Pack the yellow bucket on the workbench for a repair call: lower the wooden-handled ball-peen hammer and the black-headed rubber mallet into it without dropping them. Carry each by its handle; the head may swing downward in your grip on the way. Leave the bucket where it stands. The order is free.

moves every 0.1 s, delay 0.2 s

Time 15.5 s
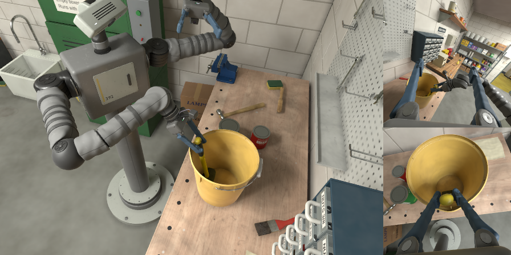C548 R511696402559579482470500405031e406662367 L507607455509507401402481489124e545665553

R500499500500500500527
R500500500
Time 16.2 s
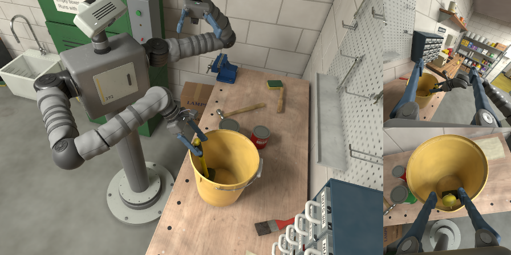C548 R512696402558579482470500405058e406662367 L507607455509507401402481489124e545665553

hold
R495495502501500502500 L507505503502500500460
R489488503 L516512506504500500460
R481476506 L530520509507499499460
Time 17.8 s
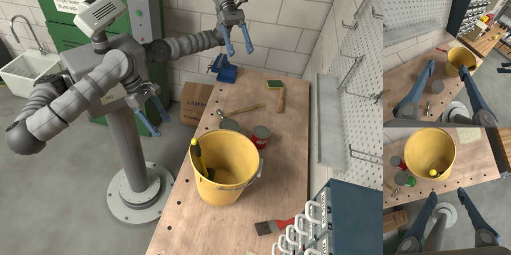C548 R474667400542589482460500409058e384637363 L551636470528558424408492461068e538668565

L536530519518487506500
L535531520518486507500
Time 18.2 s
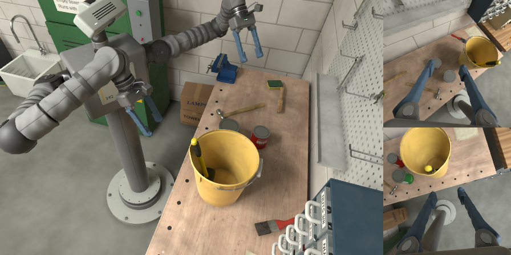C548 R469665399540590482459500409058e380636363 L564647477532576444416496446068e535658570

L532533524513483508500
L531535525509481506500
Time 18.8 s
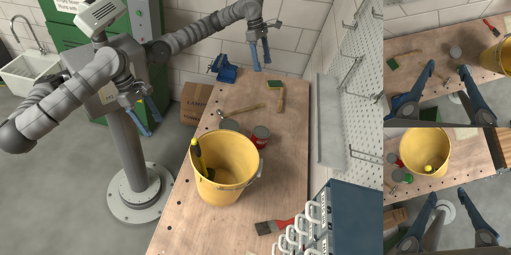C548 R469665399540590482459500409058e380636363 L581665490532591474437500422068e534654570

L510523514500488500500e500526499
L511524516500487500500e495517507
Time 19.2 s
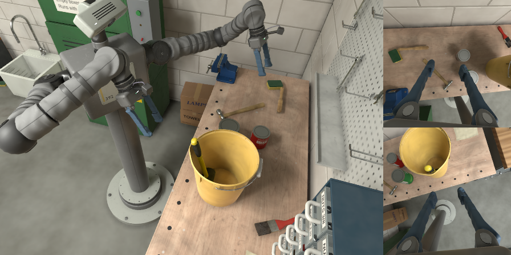C548 R469665399540590482459500409058e380636363 L586674496536591479451500413068e538671565

L511532519501484500500e490512515
L511539522501481500500e488514517
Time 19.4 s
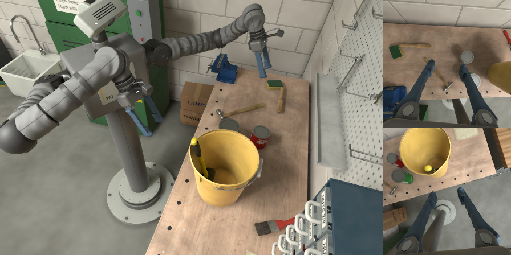C548 R469665399540590482459500409058e380636363 L588678499537591482459499409068e537674567

L511546524500479500500e485516519
L510551525500478500500e484516519
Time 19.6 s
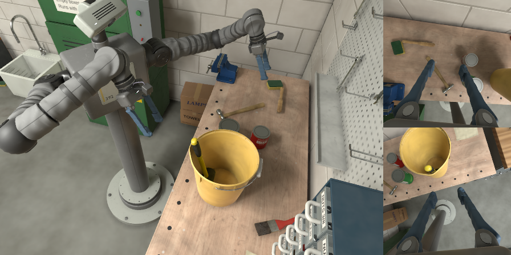C548 R469665399540590482459500409058e380636363 L590683502539591486468500405068e535676569

L508555525500477500500e483515519
L506559525501477500500e483514518
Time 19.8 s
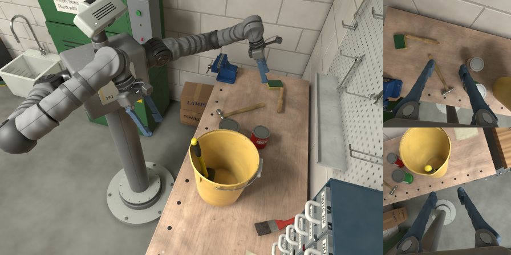C548 R469665399540590482459500409058e380636363 L592691506540591492480500402068e533679572

L504561524501478500500e484513516
L503562522500479500500e485512514
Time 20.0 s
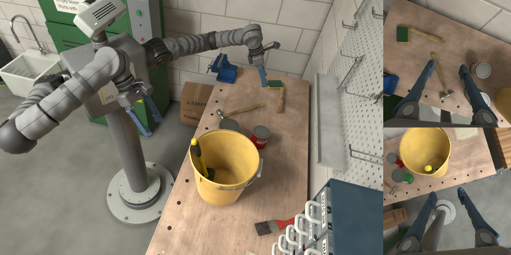C548 R469665399540590482459500409058e380636363 L593701511541591497494500400068e530682576

L502563519500481500500e487511511
L502562516500483500500e490510508
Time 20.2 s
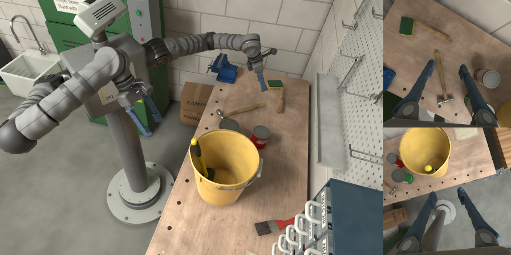C548 R469665399540590482459500409058e380636363 L594712515541591504508500400068e527684579

L503557513500486500500e493510505
L503549510500489499500e495507502
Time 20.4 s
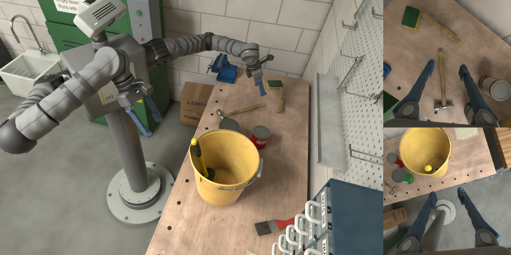C548 R469665399540590482459500409058e380636363 L595723519540591508520500402068e524686581

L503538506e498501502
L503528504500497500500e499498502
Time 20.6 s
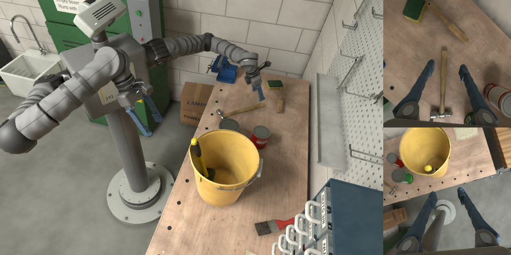C548 R469665399540590482459500409058e380636363 L595734521539591513530501404068e523688581

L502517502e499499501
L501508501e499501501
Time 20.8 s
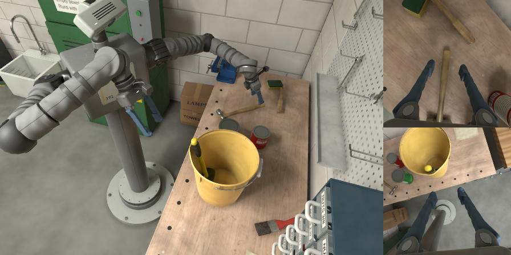C548 R469665399540590482459500409058e380636363 L595742523539591515535500406068e523688582

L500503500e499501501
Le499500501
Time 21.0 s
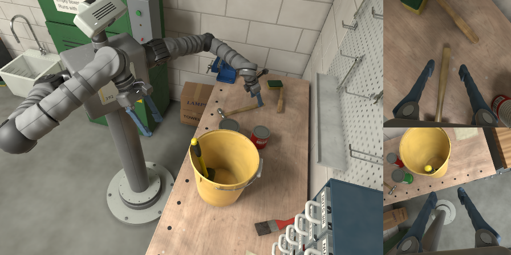C548 R469665399540590482459500409058e380636363 L596746523538591515535501406068e523688582

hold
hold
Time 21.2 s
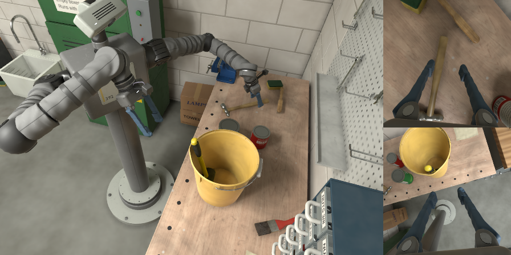C548 R469665399540590482459500409058e380636363 L596746523538591515535500406068e522688582

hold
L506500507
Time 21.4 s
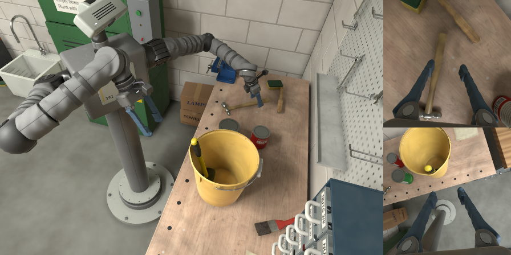C548 R469665399540590482459500409058e380636363 L596746523538591515535500406068e522688582

L513501515500501500500
L521506524500502499500
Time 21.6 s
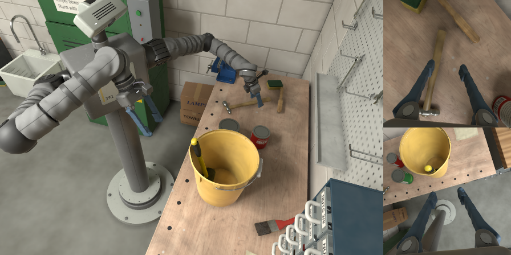C548 R469665399540590482459500409058e380636363 L596746523538591515535500406068e522688582

L525512528500502499500
L522521523
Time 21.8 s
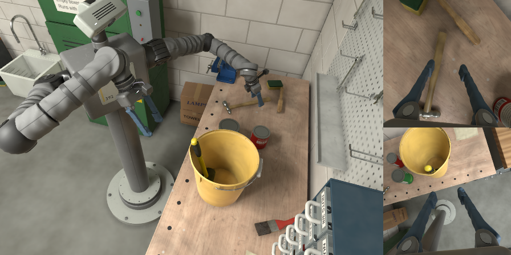C548 R469665399540590482459500409058e380636363 L598746526538591515535500406068e522688582

L515528514e498504500
L508527506e501498500
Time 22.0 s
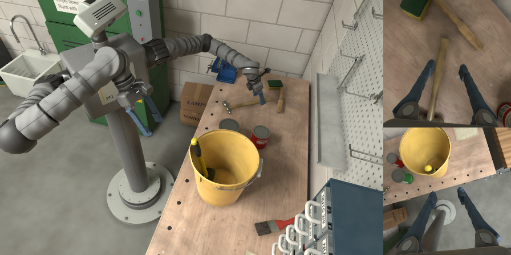C548 R469665399540590482459500409058e380636363 L602748531539591514534500406068e520690583

L504521502e502496500
L502513500
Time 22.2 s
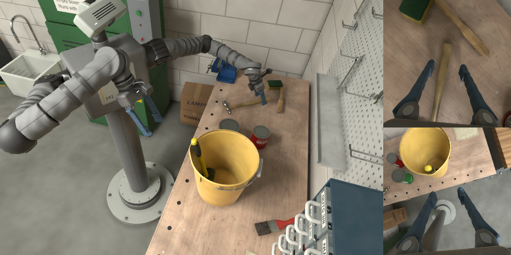C548 R469665399540590482459500409058e380636363 L605753534539591514533500406068e520692583

hold
hold
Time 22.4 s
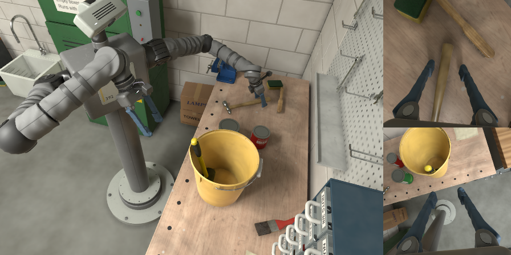C548 R469665399540590482459500409058e380636363 L606757534539591514533500406068e520691583

hold
L503499504500501500500
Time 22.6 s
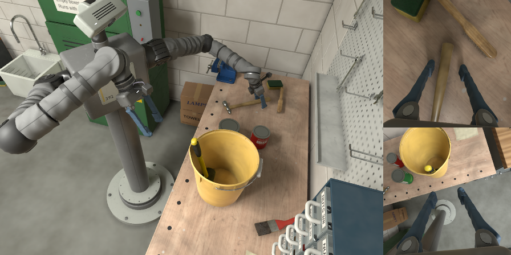C548 R469665399540590482459500409058e380636363 L606759534539591514533500406068e521690583

L506498507
L508499509500502500500
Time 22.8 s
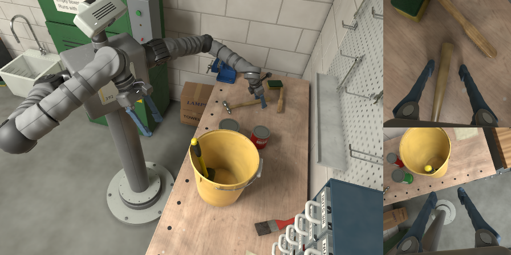C548 R469665399540590482459500409058e380636363 L606759534539591514533500406068e520691583

L507501508
L505502506
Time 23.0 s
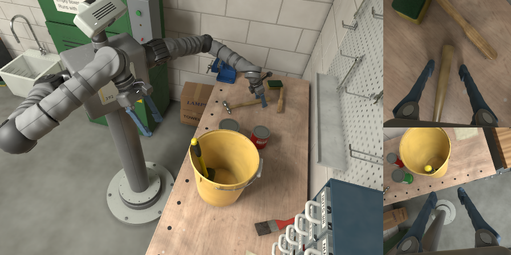C548 R469665399540590482459500409058e380636363 L607758536539591514532500405068e520691583

L503501503500501499500
hold
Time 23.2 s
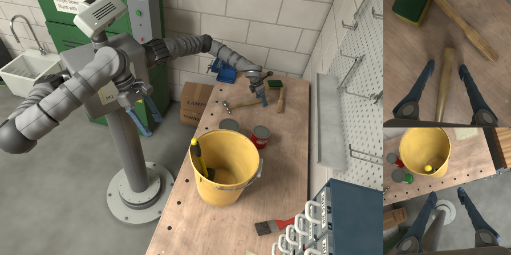C548 R469665399540590482459500409058e380636363 L609759537539591513531500405068e520691583

hold
hold
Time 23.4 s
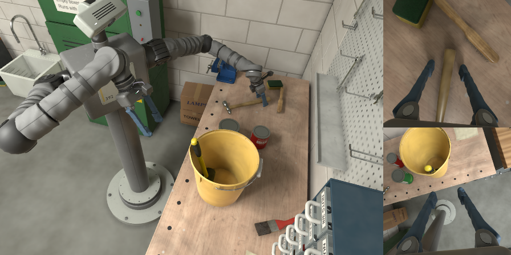C548 R469665399540590482459500409058e380636363 L609759538540591513531500405068e520691583

L500501500500500500460
L500501500500500500460
L500501500500500500460
hold
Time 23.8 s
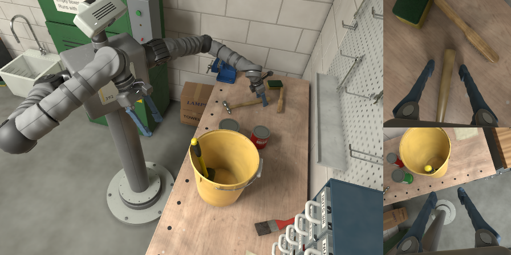C548 R469665399540590482459500409058e380636363 L609759538540591513531500405068e519691583

hold
L500501500500500500475
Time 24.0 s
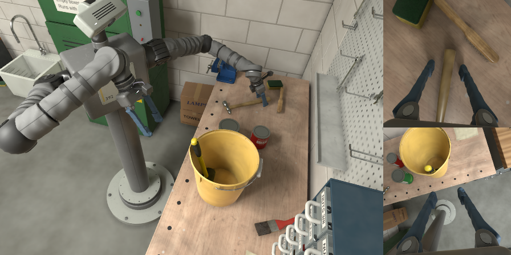C548 R469665399540590482459500409058e380636363 L609759538540591513531500405060e519691583

L500500500
hold
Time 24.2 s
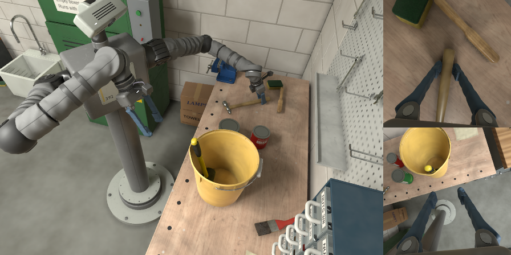C548 R469665399540590482459500409058e380636363 L609759538540591513531500405029e519692583

L500500500500500500493
L500500500500500500504
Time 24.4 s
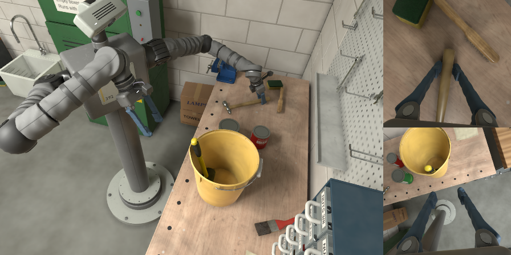C548 R469665399540590482459500409058e380636363 L609759538540591513531500405029e519692584

hold
hold
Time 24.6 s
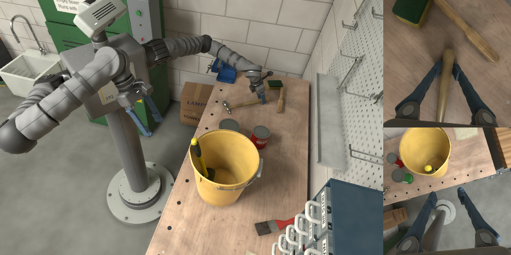C548 R469665399540590482459500409058e380636363 L609759538540591513530500405029e519692584

hold
hold
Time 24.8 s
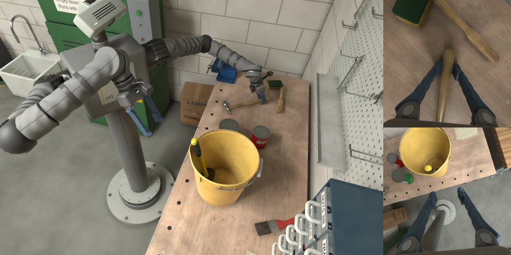C548 R469665399540590482459500409058e380636363 L609759538540591513530500405028e519692584

hold
hold
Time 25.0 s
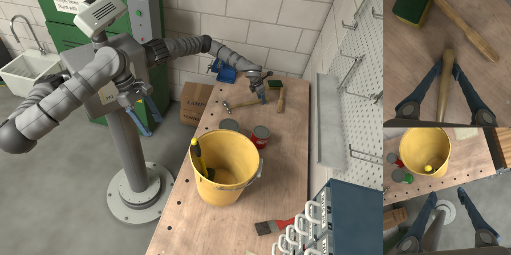C548 R469665399540590482459500409058e380636363 L609759538540591513530500405028e519692584

L500492500
L500482499
L499467499
